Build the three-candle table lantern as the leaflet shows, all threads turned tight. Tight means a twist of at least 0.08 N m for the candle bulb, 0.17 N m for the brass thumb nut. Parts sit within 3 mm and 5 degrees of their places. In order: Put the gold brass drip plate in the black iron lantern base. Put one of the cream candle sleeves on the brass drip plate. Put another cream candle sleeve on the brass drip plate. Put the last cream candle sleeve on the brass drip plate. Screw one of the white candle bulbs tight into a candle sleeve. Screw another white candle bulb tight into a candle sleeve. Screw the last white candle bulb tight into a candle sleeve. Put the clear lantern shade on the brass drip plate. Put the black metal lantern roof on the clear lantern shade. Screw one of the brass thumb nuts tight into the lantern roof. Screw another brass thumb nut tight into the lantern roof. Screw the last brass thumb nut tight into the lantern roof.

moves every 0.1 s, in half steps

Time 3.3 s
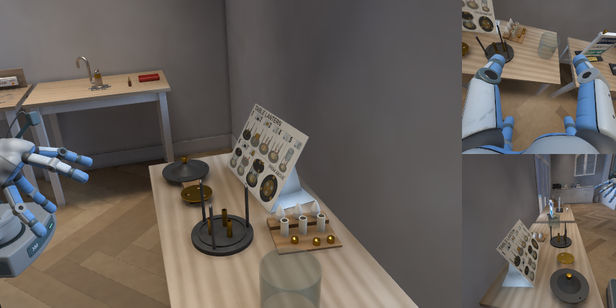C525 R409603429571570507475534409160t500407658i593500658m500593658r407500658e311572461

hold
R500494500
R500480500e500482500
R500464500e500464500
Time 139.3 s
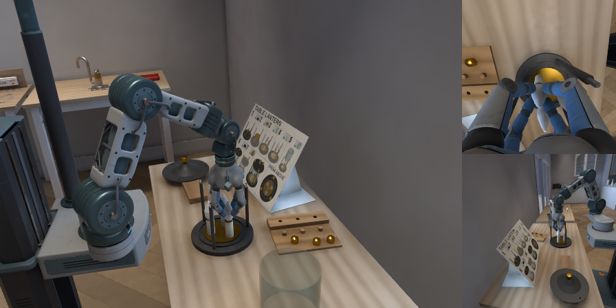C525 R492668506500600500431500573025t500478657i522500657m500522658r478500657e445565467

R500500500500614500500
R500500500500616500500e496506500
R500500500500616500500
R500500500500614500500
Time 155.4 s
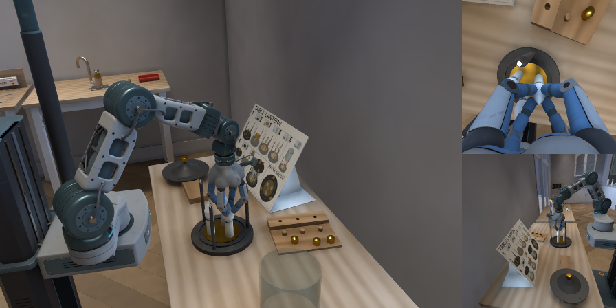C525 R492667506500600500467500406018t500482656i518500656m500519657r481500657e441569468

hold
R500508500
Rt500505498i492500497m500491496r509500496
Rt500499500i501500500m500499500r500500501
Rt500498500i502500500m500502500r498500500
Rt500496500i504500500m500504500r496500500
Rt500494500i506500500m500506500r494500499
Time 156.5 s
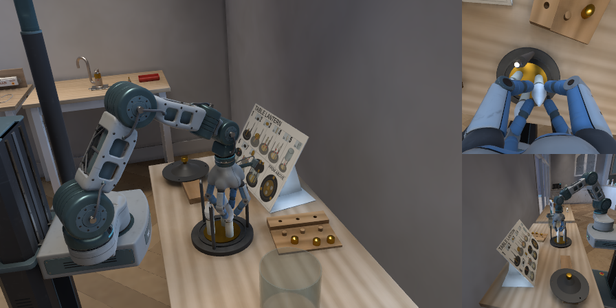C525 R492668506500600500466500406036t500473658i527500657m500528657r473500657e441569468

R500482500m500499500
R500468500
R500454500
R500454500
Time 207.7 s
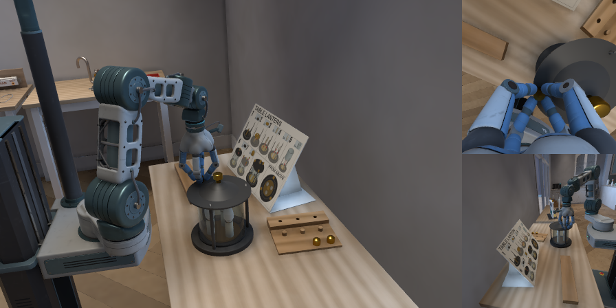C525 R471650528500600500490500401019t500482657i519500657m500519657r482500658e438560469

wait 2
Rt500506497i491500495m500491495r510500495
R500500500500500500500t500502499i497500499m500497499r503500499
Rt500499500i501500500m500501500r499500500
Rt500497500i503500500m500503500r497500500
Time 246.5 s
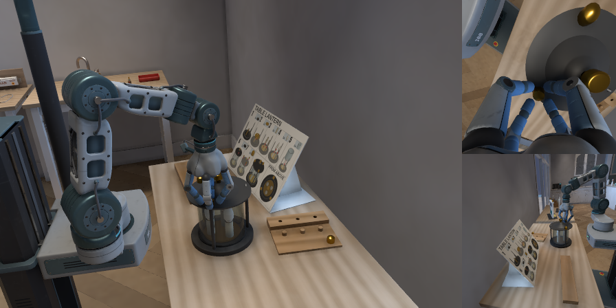C525 R480650492500600501600500508032t500474657i526500657m500526657r475500657e425558453

R498500499498380499500
R500500500500380500500
R502500501500382500500
R500500500498382499500
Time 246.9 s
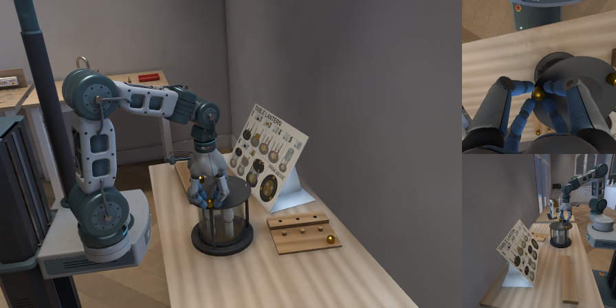C525 R480650492500600501558499582032t500474657i526500657m500526657r475500657e426557452

R500500500498380499500
R500500500500380500500
R500500500500382500500
R499500502500382500500
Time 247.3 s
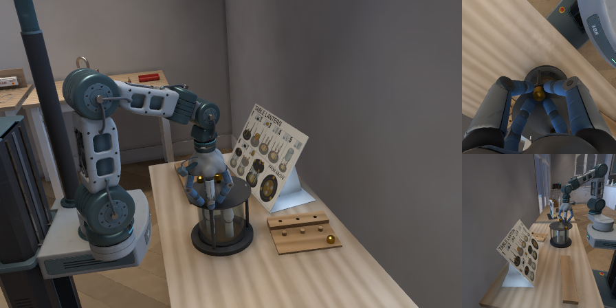C525 R480650492500600501474499597032t500474657i526500657m500526657r475500657e427557451

R499500502498380499500
R500500500498380499500
R500500500500382500500
R500500500500382500500
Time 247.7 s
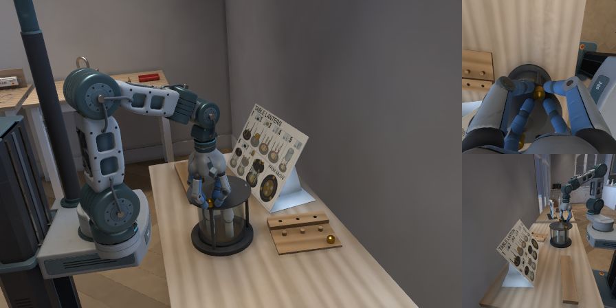C525 R480650492500600500409500542032t500474657i526500657m500526657r475500657e427557451

R500500500500380500500
R500500500500388500500
R500500500500430500500
R500500500500474500500
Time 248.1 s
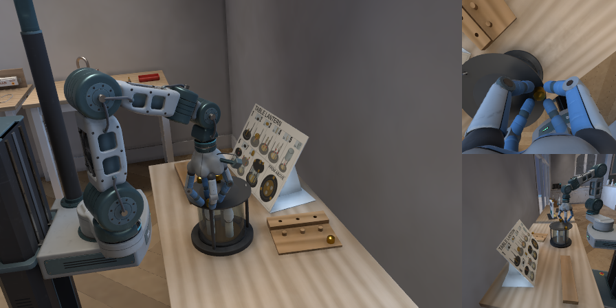C525 R480650492499600500404500471032t500474657i526500657m500526657r475500657e427557451

hold
hold
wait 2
Rt500505500i495500500m500496500r505500500
hold
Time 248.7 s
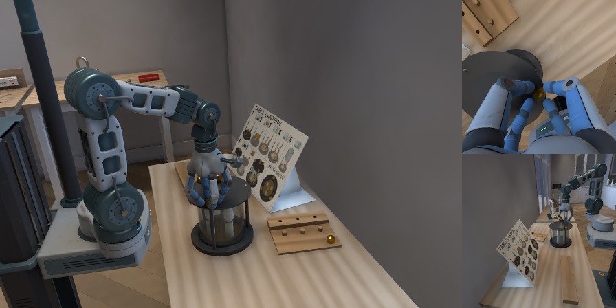C525 R480650492500600500405500469029t500476658i524500658m500524657r476500657e427557451

Rt500505500i495500500m500496500
Rt500505500i495500500m500496500r505500500
Rt500505500i495500500m500496500r505500500
Rt500500499i500500499m500496500r505500500
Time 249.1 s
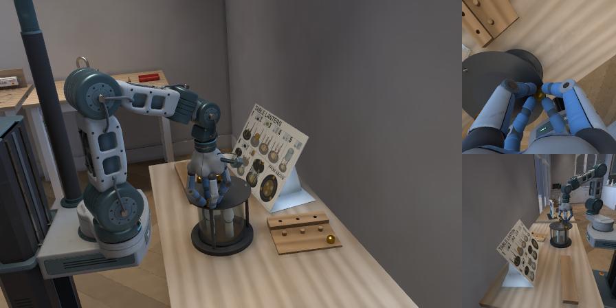C525 R480650492500600500405500469021t500480658i521500658m500521658r481500658e427557451

Rt500503499i496500498m500497499r503500499
Rt500506497i491500495m500493496r507500496
Rt500507497i489500495m500492495r508500495
Ri490500496m500492496
R498500499500526500500
R498500499500572500500m500493497
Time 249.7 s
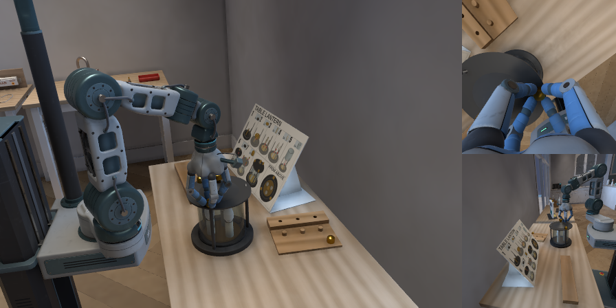C525 R480650492500600500403500476019t500481657i520500657m500520657r481500657e427557451

R500500500500606500500m500492497r508500496
R500500500500618500500t500507497i489500495m500491496r510500495e493504506
R500500500500620500500i488500495m500490496r511500495
R498500499500620500500t500507497i487500494m500489495r511500495
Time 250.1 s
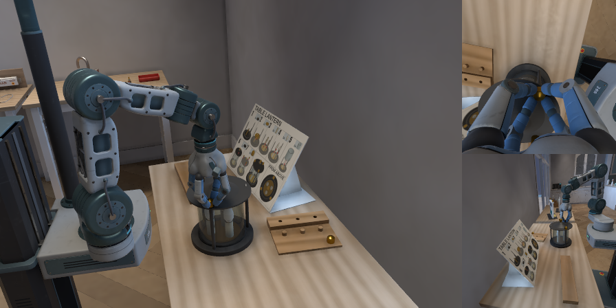C525 R480650492500600500416500554019t500481657i519500657m500519657r481500657e426557452

R500500500499618502500
R499500502500620500500
R499500502500620500500
R499500502500620500500
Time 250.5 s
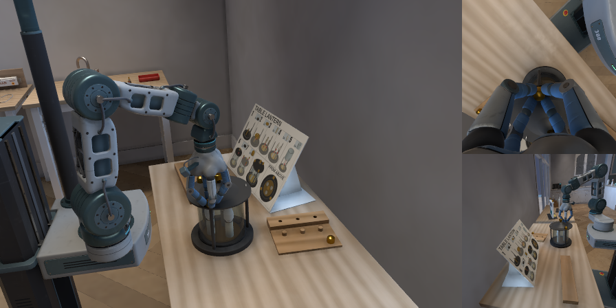C525 R480650492500600500488500599019t500482657i519500657m500519657r481500657e426557452

R499500502500620500500
R499500502500620500500
R499500502500618500500
R500500500500618500500e492504505
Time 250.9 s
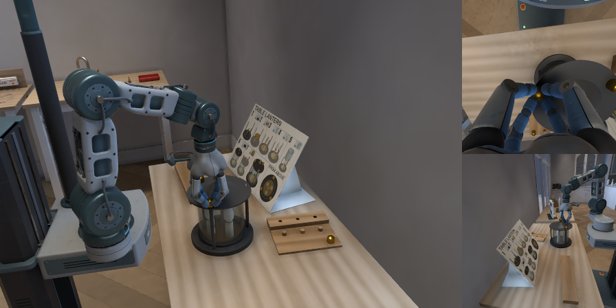C525 R480650492500600499568500573019t500482657i519500657m500519657r481500657e426557452

R500500500500620500500
R499500502501620498500
R502500501502620501500
R500500500503620499500
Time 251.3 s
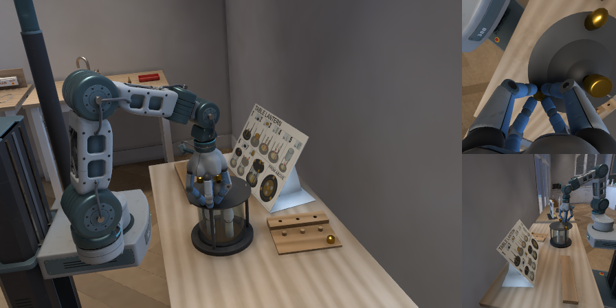C525 R480650492500600500600500495019t500482657i519500657m500519657r481500657e425558453

R500500500500620500500
R502500501500620500500
R502500501500620500500e493506506
R500500500501618498500
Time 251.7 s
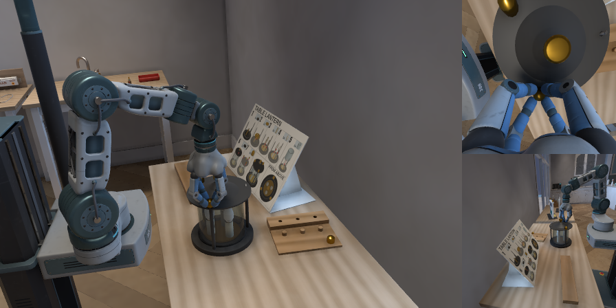C525 R480650492500600500560500420019t500482657i519500657m500519657r481500657e425559454

R500500500500620500500
R500500500500620500500
R500500500500620500500
R500500500500620500500
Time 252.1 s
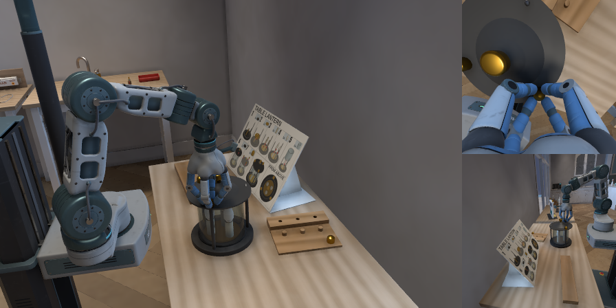C525 R480650492500600500477500403019t500482657i519500657m500519657r481500657e424559454

R500500500500592500500e493506506
R500500500500546500500
hold
hold
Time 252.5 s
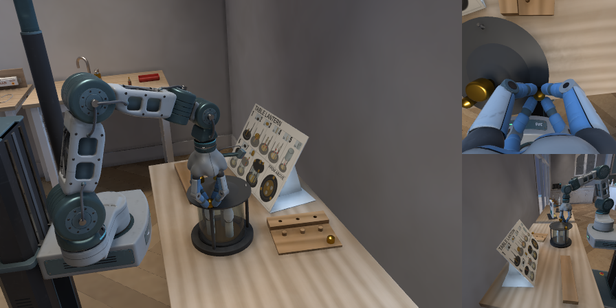C525 R480650492500600500439500421019t500482657i519500657m500519657r481500657e423560455

hold
Rt500504498i494500497m500494497r506500497
R500500500500500500500t500501500i499500500m500501500r499500500
Rt500498500i502500500m500502500r498500500
Rt500496500i504500500m500504500r496500500
Rt500495500i505500500m500504500r496500500
Rt500496500i504500500
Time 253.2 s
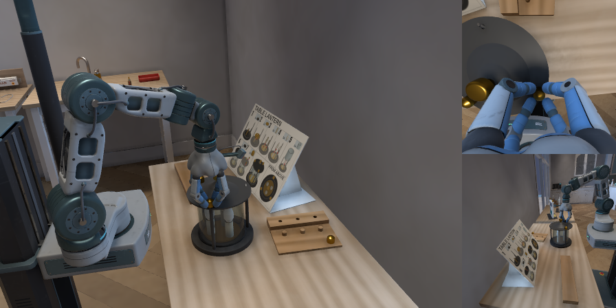C525 R480650492500600500439500421026t500478657i523500658m500523657r478500657e423560455

Rt500497500r497500500
hold
R500500500500474500500
R500500500500428500500
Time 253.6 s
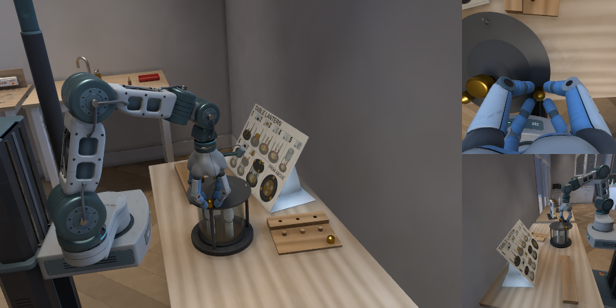C525 R480650492500600500451500413031t500475657i525500658m500525657r475500657e423560455

R500500500500394500500
R500500500500382500500m500501500
R500500500500380500500
R500500500500380500500
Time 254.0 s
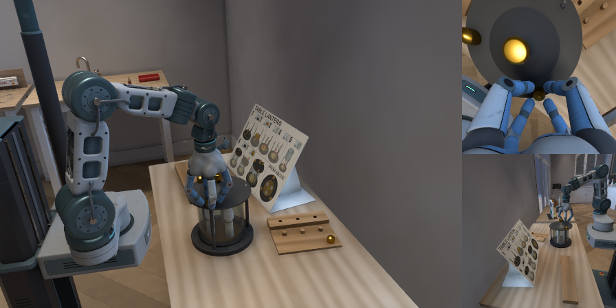C525 R480650492500600500533500406032t500475657i525500658m500525657r475500657e425559454

R500500500500380500500
R500500500500380500500e500500500
R500500500500382500500
R500500500500382500500
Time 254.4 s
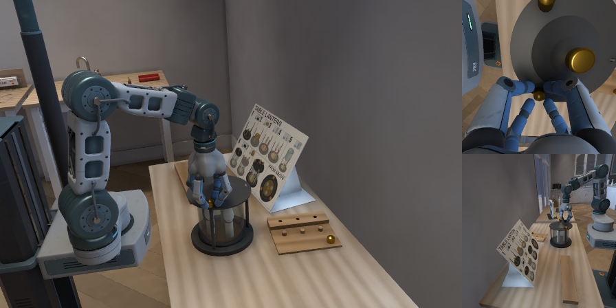C525 R480650492500600500594500465032t500475657i525500658m500526657r475500657e425558453

R502500501500380500500
R500500500500380500500
R498500499500380500500
R500500500500380500500
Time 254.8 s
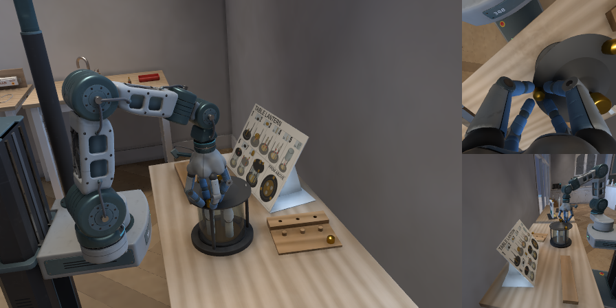C525 R480650492500600501587500550032t500475657i525500658m500526657r475500657e426558452

R502500501498380499500
R500500500498382499500
R498500499500382500500
R500500500500380500500
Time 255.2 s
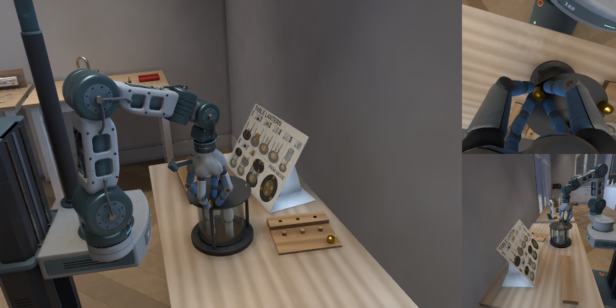C525 R480650492500600501518500598032t500475657i525500658m500526657r475500657e426557452

R500500500500380500500
R500498500498380499500
R500500500498380499500
R500500500500382500500
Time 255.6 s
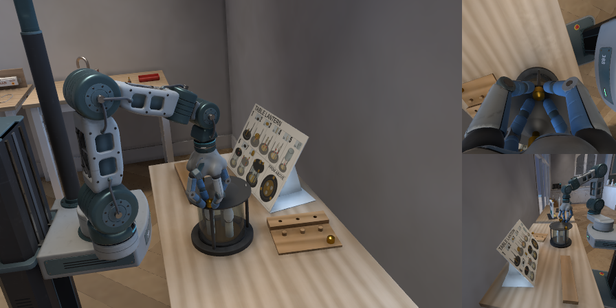C525 R480650492500600500435500576032t500475657i525500658m500526657r475500657e427557451

R500500500500382500500
R500500500500380500500
R500500500500380500500
R500500500500380500500
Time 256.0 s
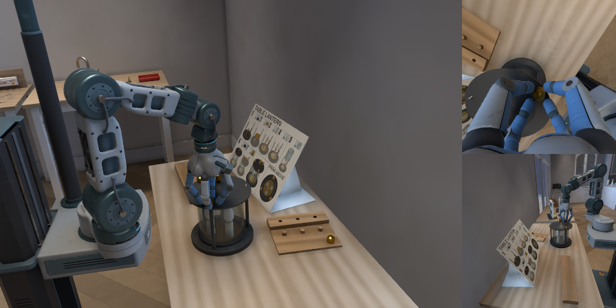C525 R480650492500600500400500499032t500475657i525500658m500526657r475500657e427557451

R500500500500406500500
R500500500500454500500
hold
R500500500501500498500
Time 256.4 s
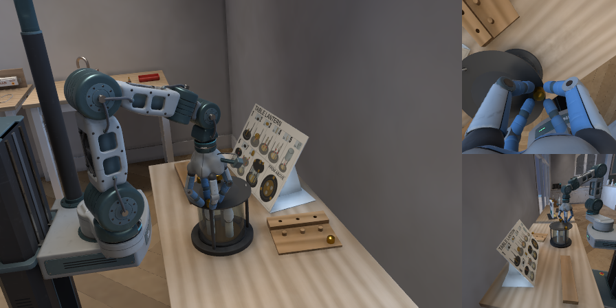C525 R480650492500600500405500468032t500475657i525500658m500526657r475500657e427557451

hold
R500500500500500500500
Rt500505500i495500500m500496500r504500500
hold
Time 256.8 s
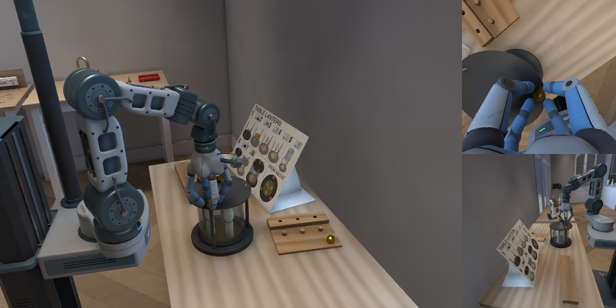C525 R480650492500600500405500468028t500477657i523500658m500524657r476500657e427557451

Ri495500500m500496500r504500500
Rt500505500i494500500m500495500r504500500
Rt500500501i499500500r504500500
Rt500499500m500495500r505500500
Rt500503498i494500497m500497498r503500498
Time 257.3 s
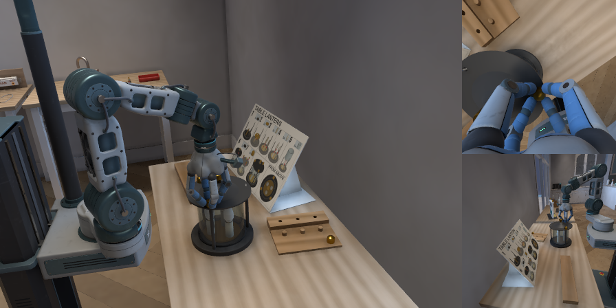C525 R480650492500600500405500468022t500479658i521500658m500520658r480500658e427557451

R500500500t500507496i489500495m500493496r507500496
Rm500493496r507500496
hold
R500500500500526500500t500505498
R500500500500572500500
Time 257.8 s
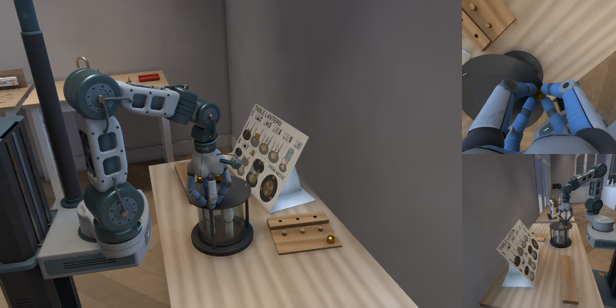C525 R480650492500600500402500482020t500481657i519500658m500520657r481500657e427557451

R499500502500606500500t500506498i490500495m500492496r508500496
R499500502500618500500i488500495m500491496r509500496
R500500500500620500500t500507497i487500494m500490495r510500495
R500500500500620500500t500508497m500489495r511500495
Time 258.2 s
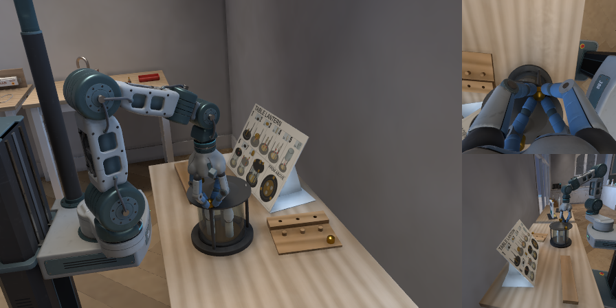C525 R480650492500600500422500562019t500481657i519500658m500519657r481500657e427557451

R499500502500620500500
R499500502500620500500
R500500500500620500500
R500500500502620501500
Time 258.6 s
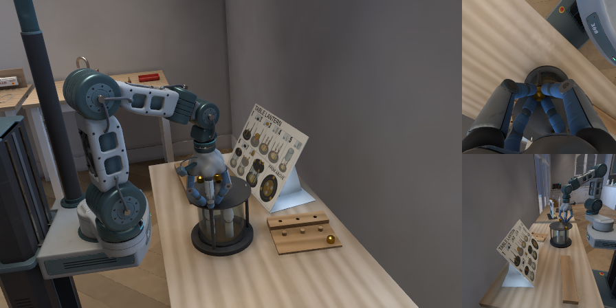C525 R480650492500600500498500600019t500481657i519500658m500519657r481500657e427557451

R500500500502620501500
R500500500500620500500
R499500502500620500500
R500500500500620500500
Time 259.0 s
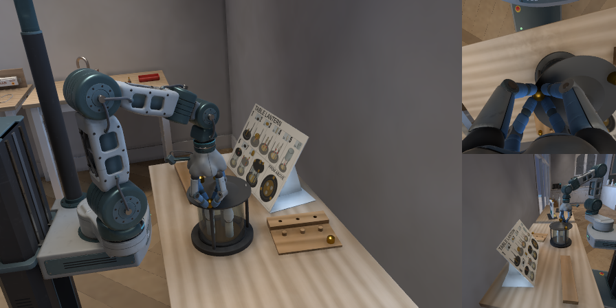C525 R480650492500600500576500565019t500482657i519500658m500519657r481500657e427557451

R500500500502620501500
R502500501502620501500
R500500500500620500500
R500500500500620500500
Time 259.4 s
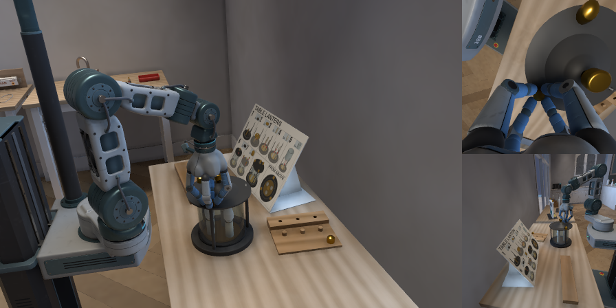C525 R480650492500600500599500484019t500482657i519500658m500519657r481500657e427557451

R500500500500620500500
R500500500500620500500
R500500500500620500500e493502506
R500500500500620500500
